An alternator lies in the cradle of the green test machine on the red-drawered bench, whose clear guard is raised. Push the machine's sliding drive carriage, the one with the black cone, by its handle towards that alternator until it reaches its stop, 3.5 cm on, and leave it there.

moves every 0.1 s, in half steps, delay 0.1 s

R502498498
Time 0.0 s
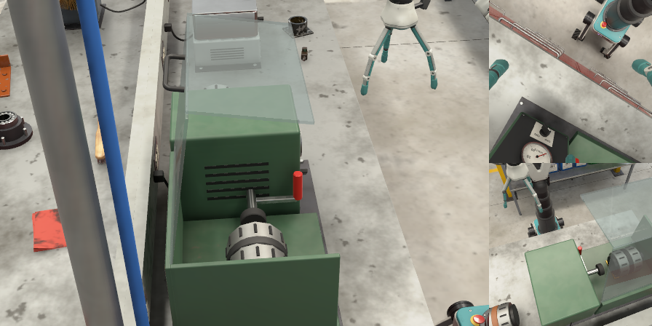C536 R582729642500600500509500400175t500404700i583548700m417548700e615665724

Re492518508
Re480534510
Re468550512
Re462558510
Re460562508
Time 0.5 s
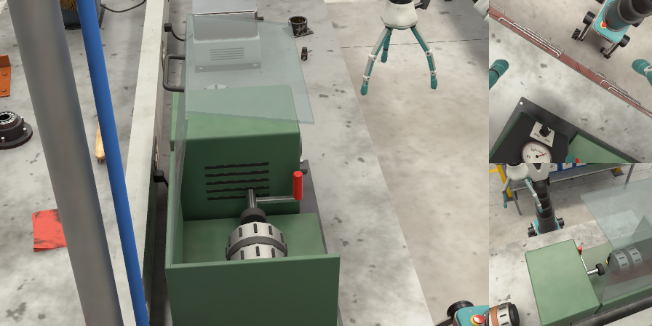C536 R582729642500600500510500400175t500404700i583548700m417548700e612668724

R504498498e460564506
Re462564504
Re464560500
R502504482500498504500e458558490
R502516456500494514500e460538478
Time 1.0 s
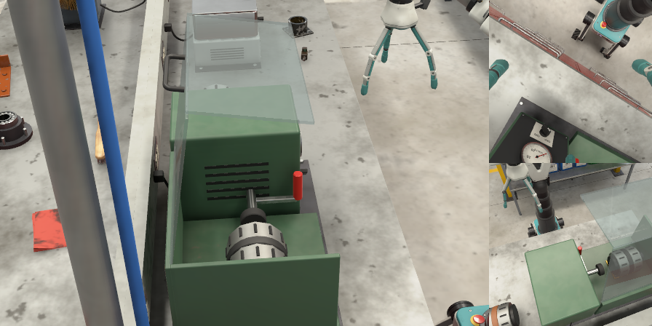C536 R582729642500600500509500400175t500404700i583548700m417548700e604680725

R502532424498488524500
R503544396498484534500
R501552378496482538500
R497556370496480542500
R491560370496478542500
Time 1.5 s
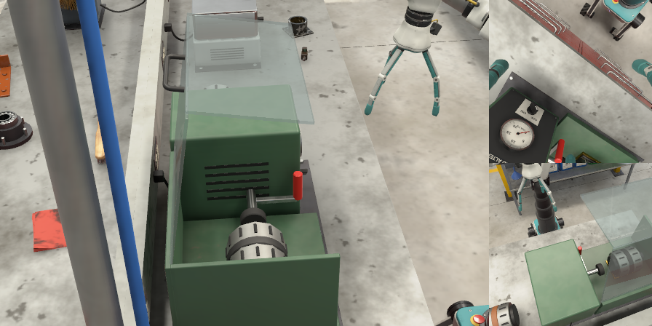C536 R580737625481598497518501402175t500404700i583548700m417548700e594683714

R487562372496478542500
R485556388496480538500
R485544412496484530500
R486534434496488524500e474514452
R486528448496490520500e456574456
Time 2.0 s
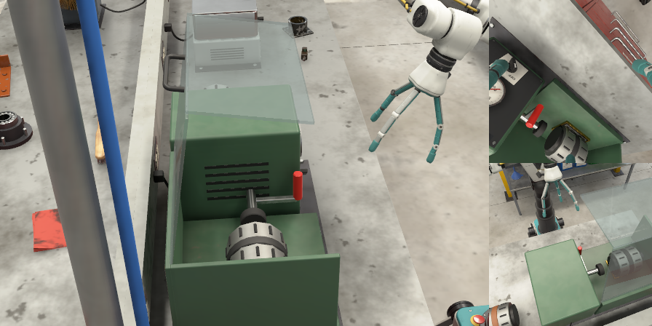C536 R576748601456589491531505405175t500404700i583548700m417548700e585680694

R486528452496492518500e452594456
R472536444496490522500e458590452
R454548430498486530500e468568446
R440552430498484536500
R432548442498484534500
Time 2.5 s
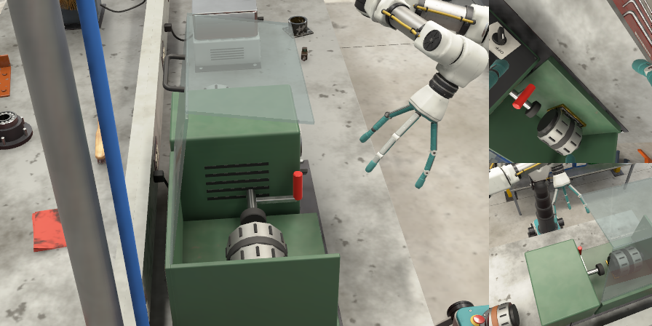C536 R569755589443581485537509408175t500404700i583548700m417548700e577694683

R442534466496488526500
R466518484498492516500
hold
hold
hold
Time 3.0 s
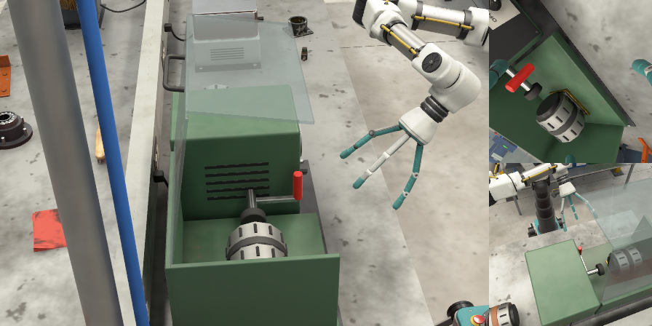C536 R559760582433572479542513410175t500404700i583548700m417548700e575699679

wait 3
R504498496
R504496496
hold
hold
R504498498
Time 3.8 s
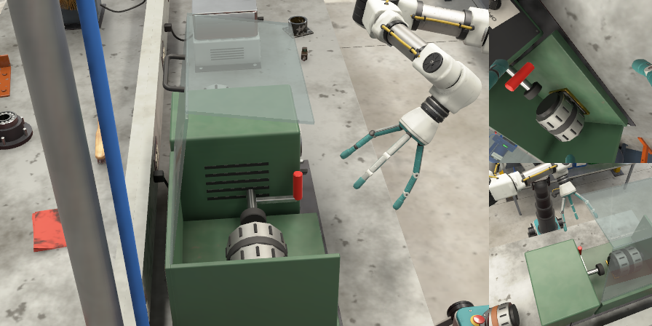C536 R559760582433571479542513410175t500404700i583548700m417548700e575699679

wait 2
R470512488
R438526478
R412540473e496532504
R404544473e494534508
R404542479e496534508
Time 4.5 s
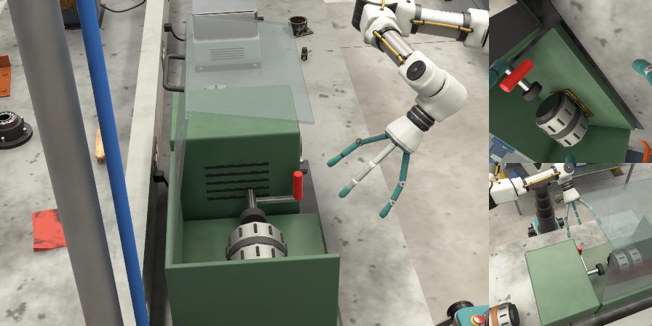C536 R549765579433572479542513410175t500404700i583548700m417548700e575703679

R406542487e498534508
R422534494
R442524496
R464516494
R476510492
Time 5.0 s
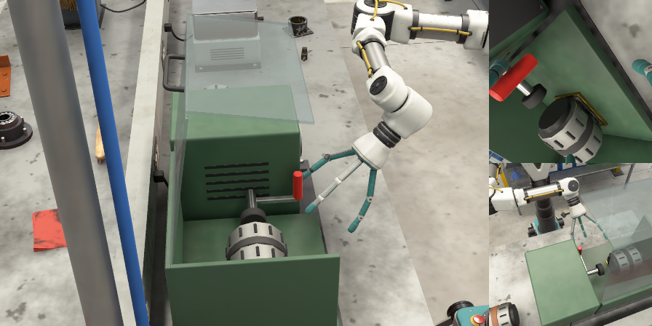C536 R532772577433572479542513410175t500404700i583548700m417548700e574708679

R486504486
R496500480
R502498470
R504498460
R504498454t500505502
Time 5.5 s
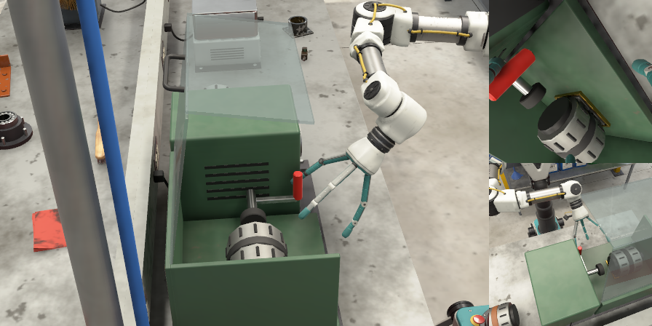C536 R529774574433572480541513410175t500398697i583548700m417548700e574710677

R504496452t500508503
R504496454t500510504e496496466
R506496458t500511504
R506496464500496500500t500511504
R506496470t500511504
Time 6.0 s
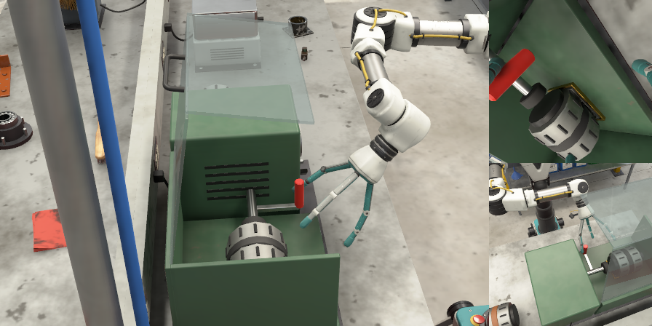C536 R530774566433572480541513410175t500399698i583548700m417548700e573710669

R504498478t500512504
hold
Rt500516505
R506496484t500518506
Rt500519506
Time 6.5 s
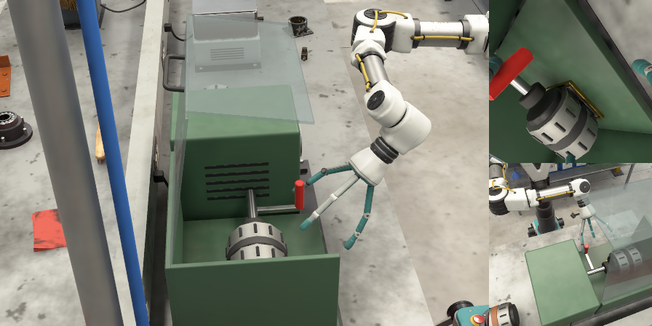C536 R530774565433572480540512409175t500397697i583548700m417548700e573710667

R506496484t500520507
R506496482t500521507
R506496478t500522507
R506496474t500523507
R506496470t500524507
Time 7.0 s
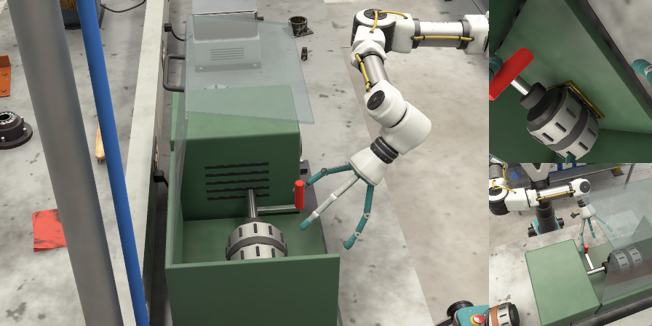C536 R530774565433572480540512409175t500398697i583548700m417548700e573710666

R508496470t500526508
Rt500528508
hold
hold
R508496496
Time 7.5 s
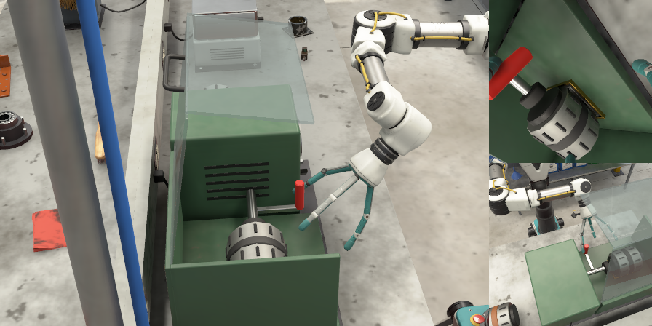C536 R530774565433572481539512409175t500396697i583548700m417548700e573711665

R510496518
R520494528
R536490526
R564484518e504484536
R588472515t500512503e506474518
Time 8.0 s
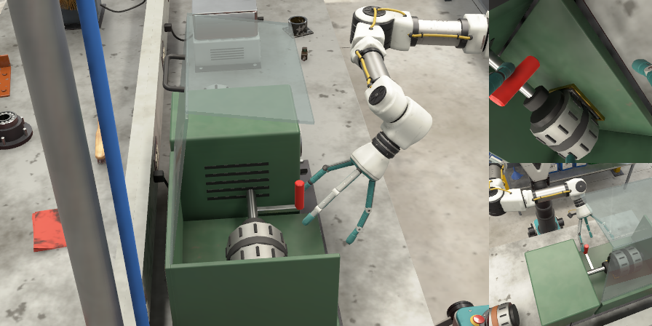C536 R531773569433571479541512410174t500412702i583548700m417548700e573710670

R612460513t500504502e504470510
R624452517t500485497e502492502
R626450519t500482495e500502494
R612454519t500486495e500498488
R578466512t500494498e500490490
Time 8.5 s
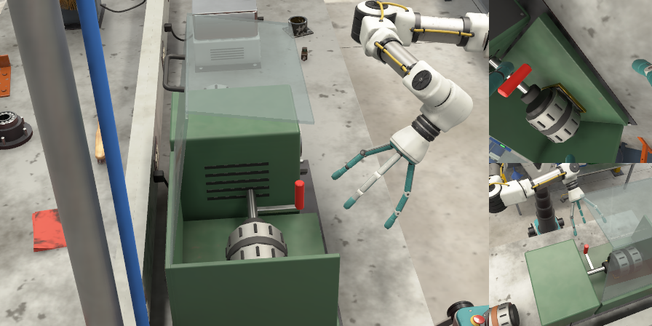C536 R553766572433571478542512410175t500410702i583548700m417548700e573707672

hold
Rt500499500
hold
hold
hold
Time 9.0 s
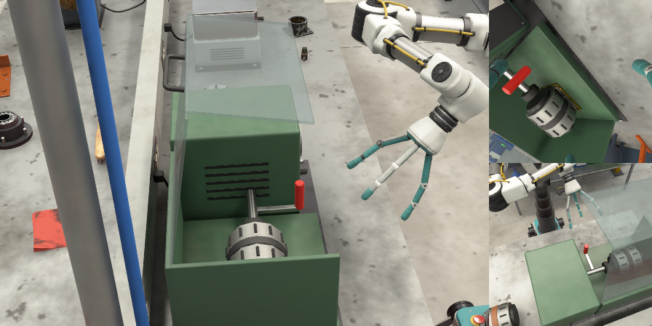C536 R562762574433571478542512410175t500404700i583548700m417548700e573705670

hold
hold
hold
hold
hold
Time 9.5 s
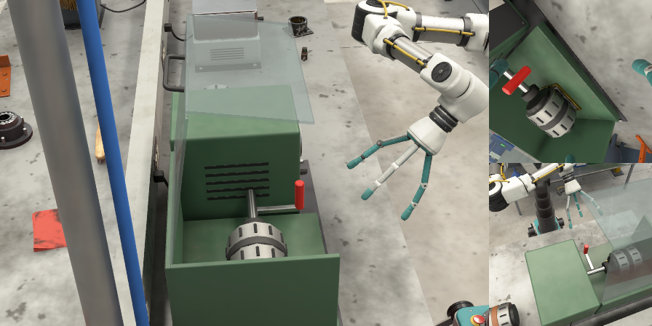C536 R562762574434572479542512410175t500404700i583548700m417548700e573705670

hold
hold
hold
hold
hold
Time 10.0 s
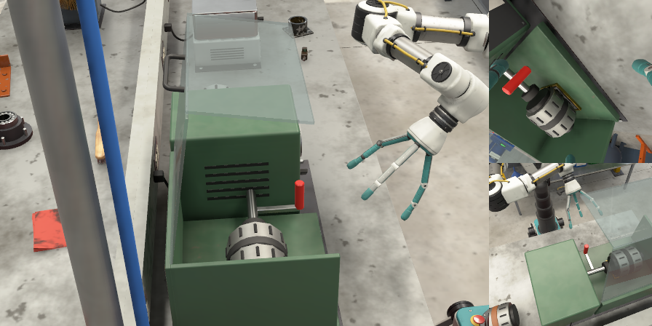C536 R562762574434572479542512410175t500404700i583548700m417548700e573705670

done
